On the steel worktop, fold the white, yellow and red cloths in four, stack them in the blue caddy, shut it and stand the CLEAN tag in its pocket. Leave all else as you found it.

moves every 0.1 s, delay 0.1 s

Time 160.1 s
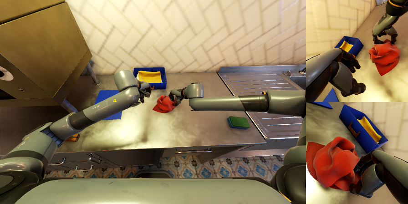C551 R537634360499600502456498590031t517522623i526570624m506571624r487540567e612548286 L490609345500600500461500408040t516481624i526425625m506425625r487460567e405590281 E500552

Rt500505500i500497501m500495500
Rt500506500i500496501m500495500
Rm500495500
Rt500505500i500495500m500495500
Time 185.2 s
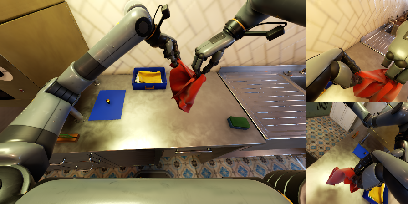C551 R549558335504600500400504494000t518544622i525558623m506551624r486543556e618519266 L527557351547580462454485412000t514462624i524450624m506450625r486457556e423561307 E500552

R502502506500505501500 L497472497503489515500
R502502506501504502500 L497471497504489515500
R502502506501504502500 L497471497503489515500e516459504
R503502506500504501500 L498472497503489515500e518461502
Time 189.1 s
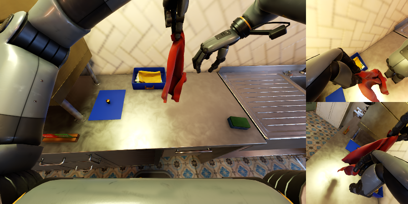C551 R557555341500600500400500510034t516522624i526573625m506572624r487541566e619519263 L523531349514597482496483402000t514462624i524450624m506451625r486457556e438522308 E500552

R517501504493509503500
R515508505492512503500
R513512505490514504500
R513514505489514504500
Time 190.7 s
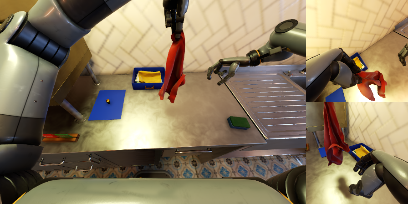C551 R575577346449580467442496581036t516521624i526573625m506573624r487541566e624526257 L523531349514597482496483402000t514462624i524450624m506451625r486457556e437522308 E500552

R501516500496513510500
R501514500496512509500
R501513500497511507500e503505493
R501511499498508506500e504510493
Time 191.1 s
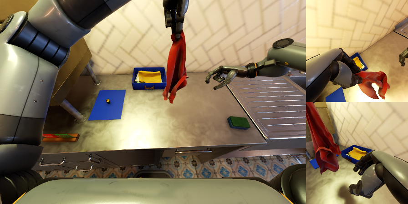C551 R575583347434570473457494590036t516521624i526573625m506573624r487541566e624527254 L523531349514597482496483402000t514462624i524450624m506451625r486457556e437522308 E500552

R501509499498507505500e505514492
R500508499497507505500e505515490
R500509499497507505500e504514491
R501510499497509506500e504515490
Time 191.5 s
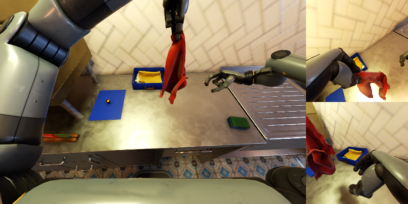C551 R575587347426563479469495595036t516521624i526573625m506573624r487541566e626533251 L523532349514597482496483402000t514462624i524450624m506451625r486457556e437522308 E500552

R501512500497510507500e504516489
R501514499496511508500e504517488
R501516499496513510500e504519487
R501515499496513509500e503516487
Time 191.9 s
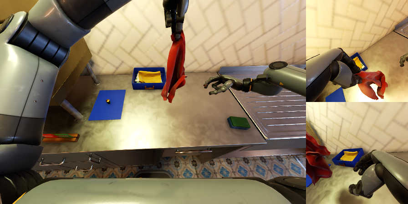C551 R575592347417554487483498599036t516521624i526573625m506573624r487541566e628539246 L523531349514597482496483402000t514462624i524450624m506451625r486457556e437522308 E500552

R501508499
hold
R499500500500500500500
R499500500
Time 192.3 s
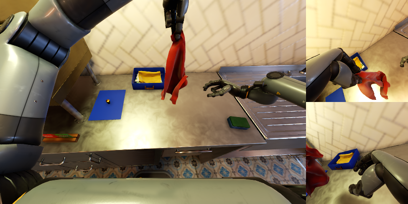C551 R576596347412547495495500600036t516521624i526573625m506573624r487541566e629543243 L523532349514597482496483402000t514462624i524450624m506451625r486457556e437522309 E500552

hold
hold
hold
hold
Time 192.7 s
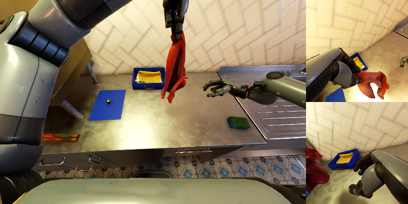C551 R575596347412547495495500600036t516521624i526573625m506573624r487541566e629543243 L523532349514597482496483402000t514462624i524450624m506451625r486457556e437522308 E500552

hold
hold
hold
hold
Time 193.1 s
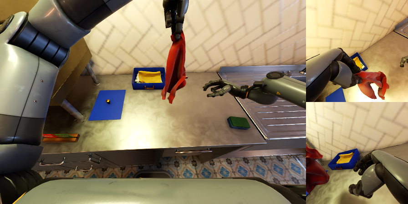C551 R575596347412547495495500600036t516521624i526573625m506573624r487541566e629543243 L523532349514597482496483402000t514462624i524450624m506451625r486457556e437522308 E500552

hold
hold
hold
hold
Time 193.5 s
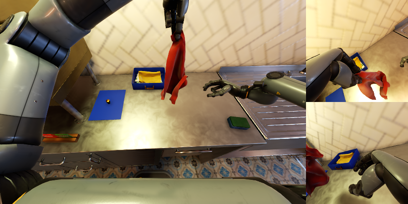C551 R575596347412547495495500600036t516521624i526573625m506573624r487541566e629543243 L523532349514597482496483402000t514462624i524450624m506451625r486457556e437522308 E500552

hold
hold
hold
hold
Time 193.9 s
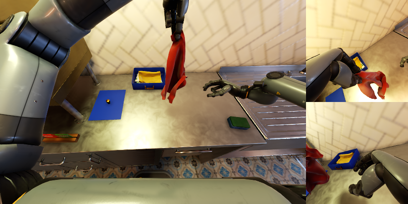C551 R575596347412547495495500600036t516521624i526573625m506573624r487541566e629543243 L523532349514597482496483402000t514462624i524450624m506451625r486457556e437522308 E500552

hold
hold
hold
hold
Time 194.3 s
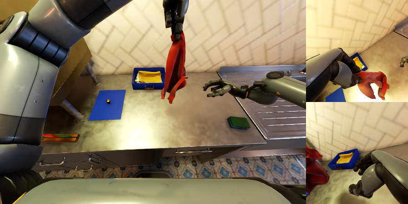C551 R575596347412547495495500600036t516521624i526573625m506573624r487541566e629543243 L523532349514597482496483402000t514462624i524450624m506451625r486457556e437522308 E500552

hold
hold
hold
hold
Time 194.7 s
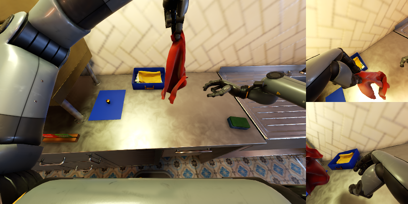C551 R575596347412547495495500600036t516521624i526573625m506573624r487541566e629543243 L523532349514597482496483402000t514462624i524450624m506451625r486457556e437522308 E500552

hold
hold
hold
R499499500 L500500500500501500500
R499498501500499501500 L500500500500502500500
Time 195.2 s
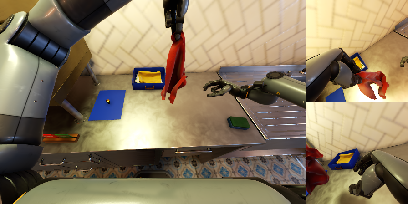C551 R575596347412547495495500600036t516521624i526573625m506573624r487541566e629543243 L523532349514597482496483402000t514462624i524450624m506451625r486457556e437522308 E500552

R498496502499498501500e501510502 L500500500500504500500
R497495503499497502500e501513503 L501500501500506500500
R495493503498495503500e501515505 L501500501500508500500
R494491504498494503500e500514507 L501500501500510500500
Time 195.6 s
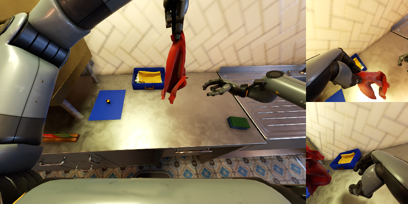C551 R574594348411545491491501600036t516521624i526573625m506573624r487541566e629548244 L524532350512598481489483402000t514462624i524450624m506451625r486457556e437523309 E500552

R493489505497493504500e498518511 L502499502500512500500
R492487506496492505500e497523513 L502499503500514500500
R491485507496491505500e495526517 L502500503500516500500
R490484508497491505500e493526520 L503500503500517500500
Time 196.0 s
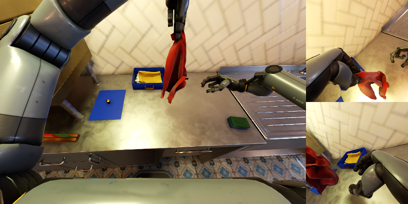C551 R572589349410539480481505598036t516521624i526573625m506573624r487541566e628555248 L524531351509598480473483405000t514462624i524450624m506451625r486457556e437524309 E500552

R490484508497490506500e492522521 L503500503500517500500
R490484508496490506500e491516523 L502500502500518500500
R490483508496490506500e490512525 L503500502500518500500
R489483507496490505500 L503499502500517500500
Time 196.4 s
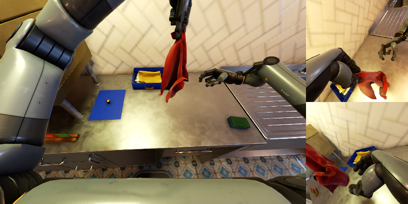C551 R567582352411530465466508594036t516521624i526573625m506573624r487541566e625564257 L525531352503598478449483416000t514462624i524450624m506451625r486457556e438525309 E500552

R490485507496491505500 L502500502500516500500
R491487506496492505500 L502500502500515499500
R493488505497493504500 L502500502500513499500
R494490505498494504500 L502499502500511500500
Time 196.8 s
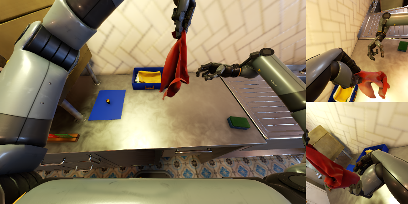C551 R563575354415520451452511587036t516521624i526573625m506573624r487541566e620567267 L526532353498598478430483431000t514462624i524450624m506451625r486457556e441526310 E500552

R495492504498495503500 L502499500500509500500
R495493502498496502500 L501500500500507500500
R497495501499498501500 L500500500500504500500
R498498501500499501500 L500499500500502500500
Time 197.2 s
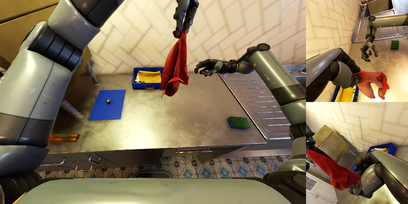C551 R561570356419515443445511582036t516521624i526573625m506573624r487541566e616568274 L527532353495598479420483442000t514461624i524450624m506451625r486457556e443527310 E500552

R499499500500499501500e497504503
Re498504501
hold
R500500500
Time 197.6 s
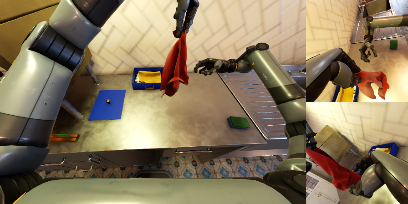C551 R561570356419514443444511582036t516521624i526573625m506573624r487541566e616569275 L527531353494598479419483443000t514461624i524450624m506451625r486457556e444526310 E500552

hold
hold
L499500499
hold
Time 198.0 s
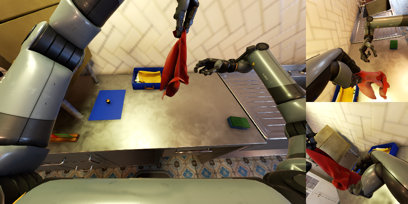C551 R561570356419514443444511582036t516521624i526573625m506573624r487541566e616569275 L527531353494598479419483443000t514461624i524450624m506451625r486457556e444526310 E500552

hold
hold
hold
hold
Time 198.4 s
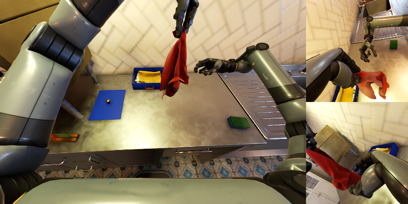C551 R561570356419514443444511582036t516521624i526573625m506573624r487541566e616569275 L527531353494598479419483443000t514461624i524450624m506451625r486457556e443527310 E500552

L500500500500501500500
hold
Rt500502500i500499500m500499500
Rt501503500
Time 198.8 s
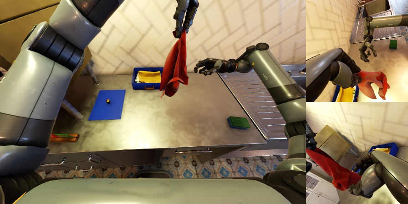C551 R561570356419514443444511582036t516521624i526573625m506573624r487541566e616569275 L527531353494598479419483444000t514461624i524450624m506451625r486457556e444527310 E500552

R498500500500499500500t501509498i500496499m500496499r500500499 L499500499500501500500
R496500499500498500500t500501500i500498500m500498500r500499500 L499501498500503500500
R495500499500497500500t500506499i500497500m500497500r500500499 L499501497500505500500
R493499499501495501500t500497501i500502501m500501501r500500501 L499502496500508500500
